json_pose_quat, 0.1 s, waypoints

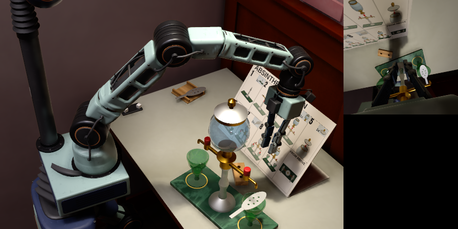R 513 -207 213, -19 -3 -98, 15 -99 0, 21. Base. Camera -204 -1088 1222, 32 71 -63, 91 -41 0
{"arm": {"position": [0.513, -0.207, 0.213], "rotation": [0.008, 0.993, 0.073, -0.096], "gripper": 0.021}, "base": [0.000, 0.000, 0.000]}

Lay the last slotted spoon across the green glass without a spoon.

{"arm": {"position": [0.525, -0.129, 0.199], "rotation": [0.005, 0.992, 0.100, -0.076]}}
